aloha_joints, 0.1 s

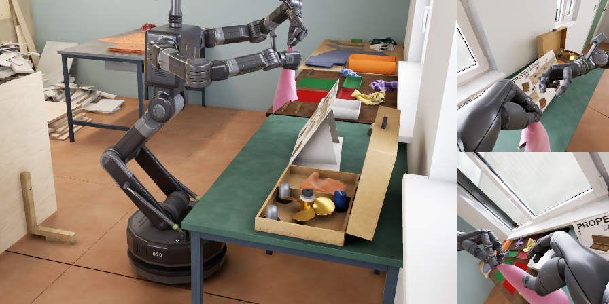R joints 87 44 -81 92 141 -23 29, 545 -10 1151, -25 95 -17, 97 25 0, 30, tips 15 24 124, 23 69 126, 6 69 125, -10 40 66, -21 39 60. L joints 96 38 -60 80 107 -77 25, 524 96 1191, -29 -48 -83, -85 53 -1, 0, tips 14 -42 125, 23 -47 125, 4 -49 127, -10 -43 56, -22 -42 51. Torso joints 284. Base. Camera 904 -2218 1556, -26 90 -36, 96 28 2
[1.670, 0.665, -1.049, 1.400, 1.870, -1.341, 0.435, 0.00, 0.014, -0.042, 0.125, 0.023, -0.047, 0.125, 0.004, -0.049, 0.127, -0.010, -0.043, 0.056, -0.022, -0.042, 0.051, 1.526, 0.760, -1.410, 1.607, 2.459, -0.408, 0.508, 0.31, 0.015, 0.024, 0.124, 0.023, 0.069, 0.126, 0.006, 0.069, 0.125, -0.010, 0.040, 0.066, -0.021, 0.039, 0.060, 0.284, 0.000, 0.000, 0.000]

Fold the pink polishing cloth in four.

[1.667, 0.621, -1.025, 1.316, 1.929, -1.418, 0.284, 0.00, 0.016, -0.060, 0.119, 0.021, -0.039, 0.122, 0.005, -0.039, 0.121, -0.010, -0.043, 0.056, -0.021, -0.042, 0.051, 1.486, 0.712, -1.344, 1.523, 2.493, -0.524, 0.436, 0.31, 0.015, 0.024, 0.124, 0.023, 0.069, 0.126, 0.006, 0.069, 0.125, -0.010, 0.041, 0.066, -0.021, 0.039, 0.060, 0.284, 0.000, 0.000, 0.000]
